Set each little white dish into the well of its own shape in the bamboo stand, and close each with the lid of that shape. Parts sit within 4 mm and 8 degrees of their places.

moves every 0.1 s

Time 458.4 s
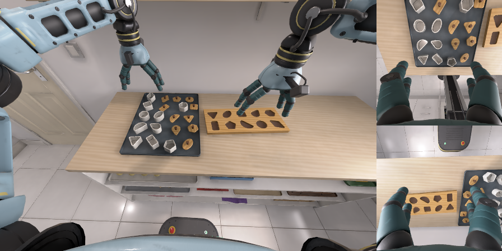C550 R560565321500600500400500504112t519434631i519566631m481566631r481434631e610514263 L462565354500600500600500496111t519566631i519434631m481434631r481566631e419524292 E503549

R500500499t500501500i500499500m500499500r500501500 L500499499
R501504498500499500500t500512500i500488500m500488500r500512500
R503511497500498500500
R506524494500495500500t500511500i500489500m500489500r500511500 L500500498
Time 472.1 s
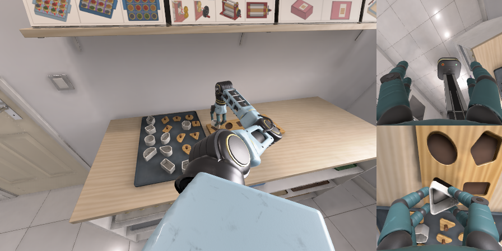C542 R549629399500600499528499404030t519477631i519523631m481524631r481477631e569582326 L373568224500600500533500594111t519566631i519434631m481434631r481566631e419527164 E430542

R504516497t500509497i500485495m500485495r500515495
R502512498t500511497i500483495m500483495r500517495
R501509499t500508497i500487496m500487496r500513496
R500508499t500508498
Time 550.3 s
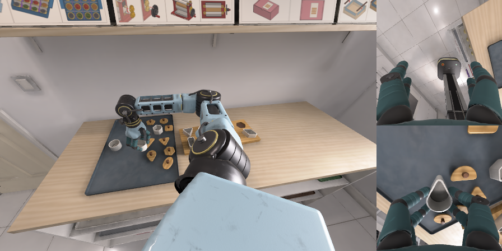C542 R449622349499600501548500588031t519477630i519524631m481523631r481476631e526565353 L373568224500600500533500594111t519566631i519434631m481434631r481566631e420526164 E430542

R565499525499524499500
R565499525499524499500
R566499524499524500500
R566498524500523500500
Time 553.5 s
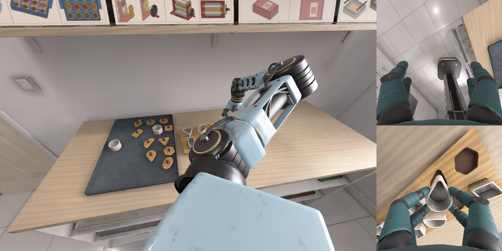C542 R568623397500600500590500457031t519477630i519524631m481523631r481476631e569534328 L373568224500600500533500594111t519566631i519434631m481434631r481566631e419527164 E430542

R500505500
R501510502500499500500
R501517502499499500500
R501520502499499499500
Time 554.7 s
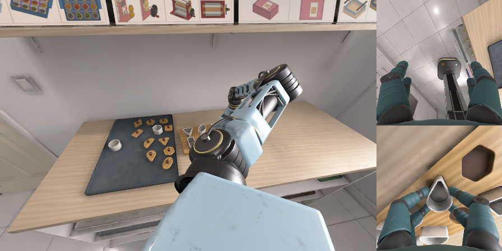C542 R568635399501600499591499458031t519477630i519524631m481523631r481476630e566541333 L373568224500600500533500594111t519566631i519434631m481434631r481566631e419527164 E430542

hold
R501500499t500505499i500491498m500491498r500509498
Rt500501500i500500499m500501500r500501500
Rt500498500i500502500m500502500r500498500
Rt500496500i500504500m500504500r500496500
Rt500492500i500507500m500507500r500492500
Rt500491500i500508500m500508500r500492500
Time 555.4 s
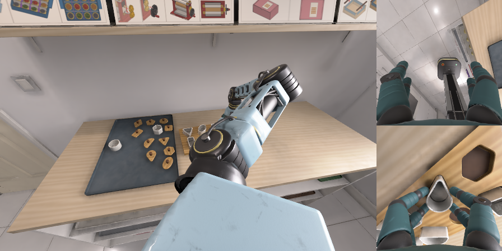C542 R568635399501600499591499458040t519472630i519528631m481528631r481472631e566541333 L373568224500600500533500594111t519566631i519434631m481434631r481566631e419527164 E430542

Rt500495500i500505500m500505500r500494500
Rt499498500r500498500
R500495498t499500500e503501498
R501487498t500500501
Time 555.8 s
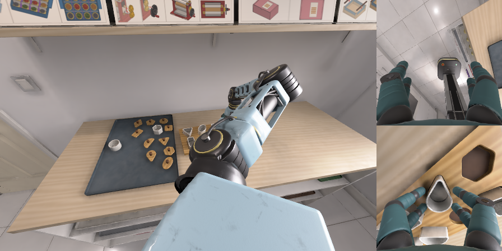C542 R568635399501600499591499458049t518467630i519532631m481533631r481467631e567541333 L373568224500600500533500594111t519566631i519434631m481434631r481566631e419527164 E430542

R499479499t500500501
R495473498501501500500
R483473498501503500500
R466478497502505500500
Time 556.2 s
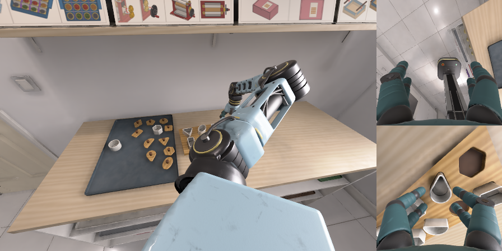C542 R566627398501600500590499457049t519467631i519532631m481533631r481467631e568537330 L373568224500600500533500594111t519566631i519434631m481434631r481566631e419527164 E430542

R451485496503508499500
R440492496504510498500
R435497496504511498500
R433499495504511499500e483493512
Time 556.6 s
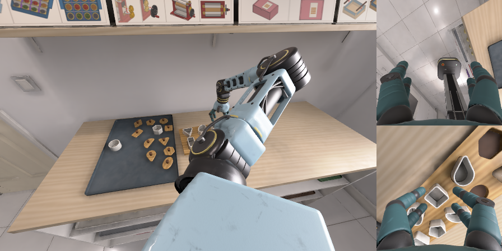C542 R548623398504600504585499447049t518467631i519532631m481533631r481467631e563530331 L373568224500600500533500594111t519566631i519434631m481434631r481566631e419527164 E430542

R432500495504511499500
R432499495504511498500
R432499495504511498500
R432499495504511498500
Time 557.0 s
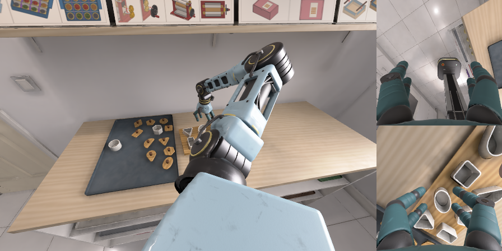C542 R525623397508599508577499437049t518467631i519532631m481533631r481467631e556529337 L373568224500600500533500594111t519566631i519434631m481434631r481566631e419527164 E430542

R433500495503511498500
R433500495503511498500
R433500496504511498500e474533525
R432499496504511497500e473545525
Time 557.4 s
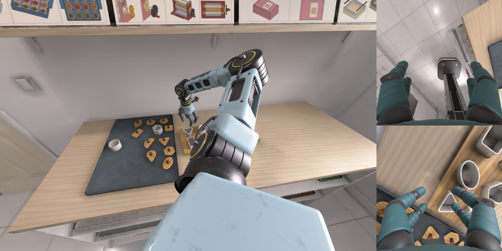C542 R502623395512599510569499427049t518467631i519532631m481533631r481467631e548535344 L373568224500600500533500594111t519566631i519434631m481434631r481566631e420527164 E430542

R432499496504511497500
R433499496504511497500
R434500496504512497500
R434502496503512497500
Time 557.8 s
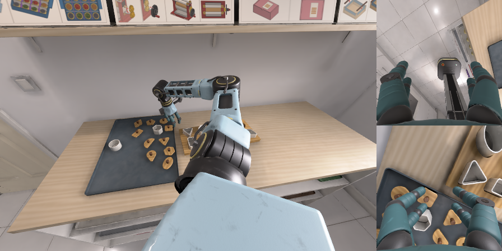C542 R479623394518598512559499419049t518467631i519533631m481533631r481467631e536557352 L373568224500600500533500594111t519566631i519434631m481434631r481566631e420526164 E430542

R436504495503511497500
R440507494503510496500
R450508494503507497500
R465508495503505498500
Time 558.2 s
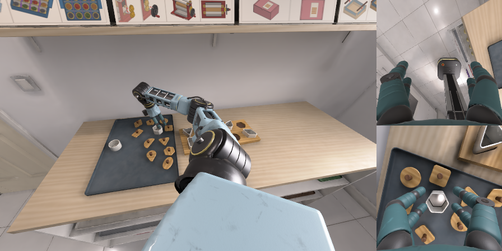C542 R459626393523597511548499412049t518467631i519533631m481533631r481467631e514576350 L373568223500600500533500594111t519566631i519434631m481434631r481566631e420526164 E430542

R480506497
hold
hold
hold
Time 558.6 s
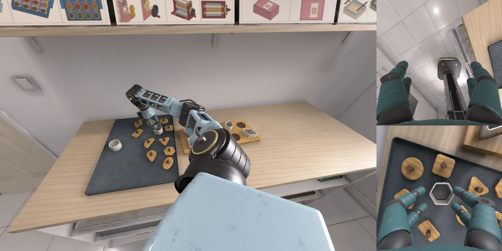C542 R454627393524596512546500411049t518467631i519533631m481533631r481467631e508578349 L373568224500600500533500594111t519566631i519434631m481434631r481566631e420526164 E430542

hold
R503505496500501499500t500497500i500504501m500504501r500497501
R506511494500502499500
R506519495m500503500r500497500
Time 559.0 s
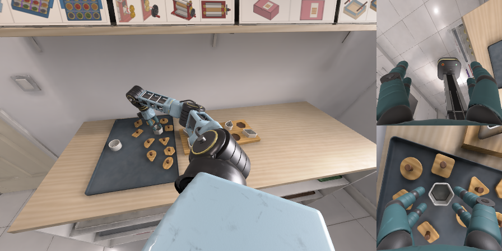C542 R455629392525596512545500411054t518465631i519535631m481535631r481465631e509578349 L373568224500600500533500594111t519566631i519434631m481434631r481566631e420526164 E430542

R504522497i500501500
R502519498
R501513498
R501506499
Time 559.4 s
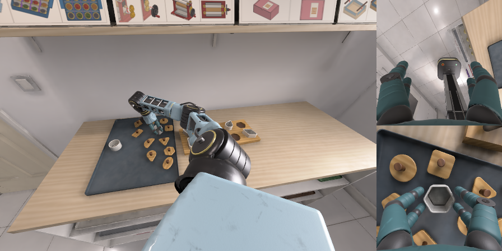C542 R455636392525596512544500410055t518464631i519536631m481536631r481464631e509580348 L373568224500600500533500594111t519566631i519434631m481434631r481566631e420526164 E430542

R501502499
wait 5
R501498498
hold
hold
hold
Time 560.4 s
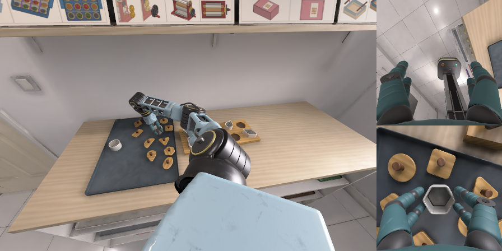C542 R455637392525596512544500410055t518464631i519536631m481536631r481464631e509580348 L373568224500600500533500594111t519566631i519434631m481434631r481566631e420526164 E430542

Rt500506500i500494500m500494500r500506500
Rt500512500i500488500m500488500r500512500
Rt500512500i500488500m500488500r500512500
Rt500503499i500495499m500495499r500505499
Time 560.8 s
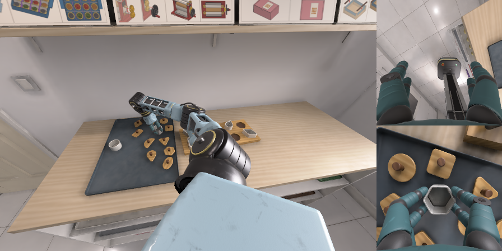C542 R455636392525596512544500410041t519472632i519529632m481529631r481472631e509580348 L373568224500600500533500594111t519566631i519434631m481434631r481566631e420526164 E430542

Rt500505498i500490497m500490498r500509498
Rt500511496i500482494m500482495r500516495
R501498499t500512497i500481495m500481495r500518495
R501490498i500482495r500518495
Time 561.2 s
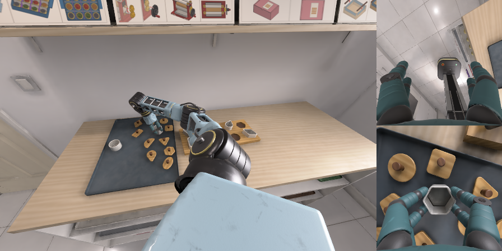C542 R456636392525596512544500410038t519473630i519527631m481527631r481472631e509580348 L373568224500600500533500594111t519566631i519434631m481434631r481566631e420526164 E430542

R501480498
R503470499
R508464499
R523467500500499500500
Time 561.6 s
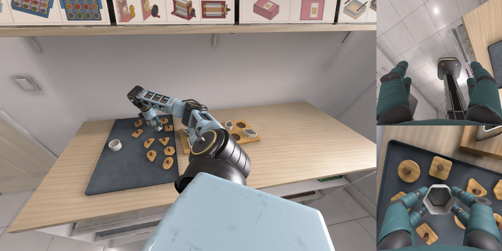C542 R457627392525596513544500410038t519473630i519527631m481527631r481472631e511578349 L373568224500600500533500594111t519566631i519434631m481434631r481566631e420526164 E430542

R541474501500498500500
R557484503500496500500
R567491503500496500500
R571495503499495500500
